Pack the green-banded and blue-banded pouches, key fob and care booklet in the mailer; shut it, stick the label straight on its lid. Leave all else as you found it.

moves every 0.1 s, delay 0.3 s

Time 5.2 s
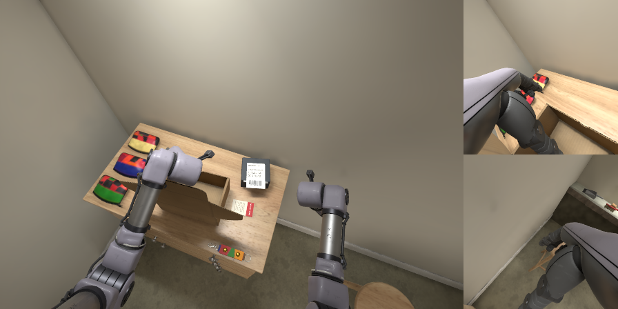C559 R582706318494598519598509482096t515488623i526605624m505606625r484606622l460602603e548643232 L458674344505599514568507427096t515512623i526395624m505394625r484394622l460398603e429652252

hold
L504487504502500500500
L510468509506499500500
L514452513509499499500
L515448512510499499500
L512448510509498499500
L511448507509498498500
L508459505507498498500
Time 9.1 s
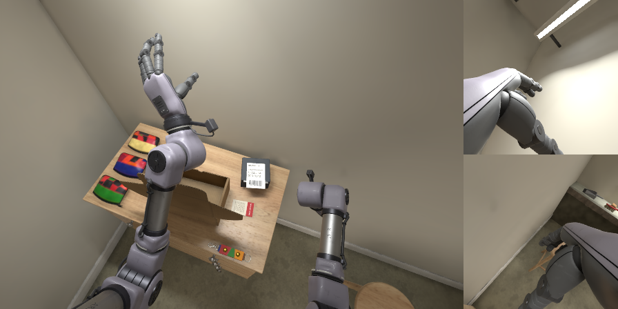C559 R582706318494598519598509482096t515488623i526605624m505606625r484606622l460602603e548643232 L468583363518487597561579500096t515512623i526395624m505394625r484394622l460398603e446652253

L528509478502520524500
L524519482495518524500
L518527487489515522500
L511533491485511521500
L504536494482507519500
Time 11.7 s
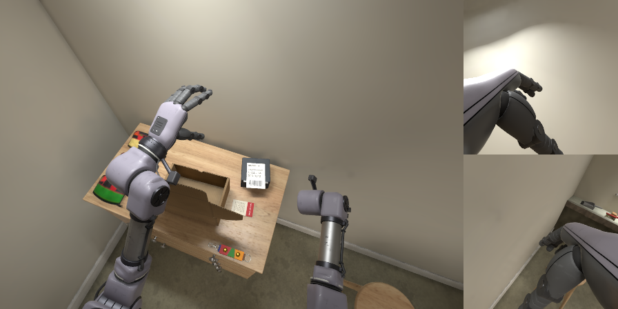C559 R590706319510594531599494484096t515488623i526605624m505606625r484606622l460602603e548645228 L482610344558550564485584448096t515512623i526395624m505394625r484394622l460398603e435656239

R513481500519485477500
R503479498518480478500
R494478496516476480500
R488476492515473481500
R484476489512472483500
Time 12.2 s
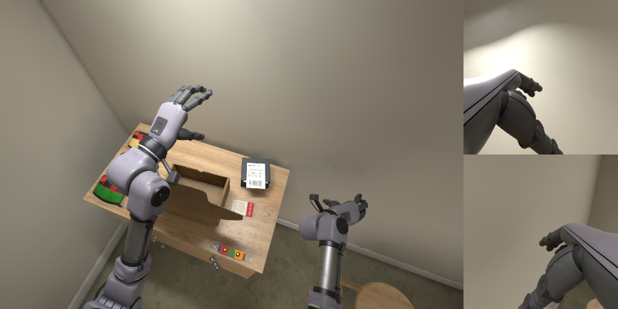C559 R601697321533571562592461497096t515488623i526605624m505606625r484606622l460602603e545652215 L482610344558550564485584448096t515512623i526395624m505394625r484394622l460398603e434656239

R480479486508471486500
R478486482503471489500e499503467
R476495477496472492500e499502468
R475502472490474495500
R477508468486478497500
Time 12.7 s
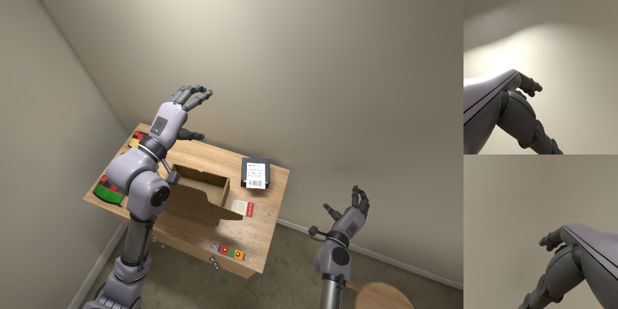C559 R592685315509549587567433531096t515488623i526605624m505606625r484606622l460602603e543657193 L482610344558550564485584448096t515512623i526395624m505394625r484394622l460398603e434656239

R482514464482482498500
R488517462480486498500
R494517462480491499500
R497517462480494499500
R501514465481497499500
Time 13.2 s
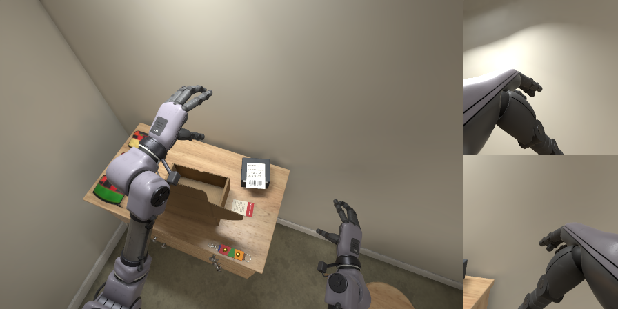C559 R581690300484568571546441566096t515488623i526605624m505606625r484606622l460602603e542657180 L482610344558550564485584448096t515512623i526395624m505394625r484394622l460398603e434656239

R503511470484500499500
R504508475487501499500
R503505481490501499500
R503502488494501499500
R501501495497500499500
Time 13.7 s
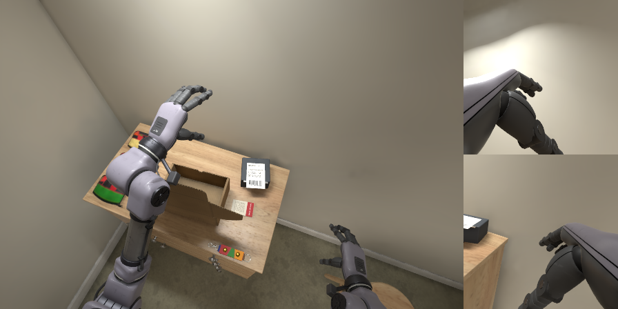C559 R580698281481587545541466585096t515488623i526605624m505606625r484606622l460602603e542656168 L482610345558550564485584448096t515512623i526395624m505394625r484394622l460398603e434656239

hold
hold
hold
R500500500
B501496500
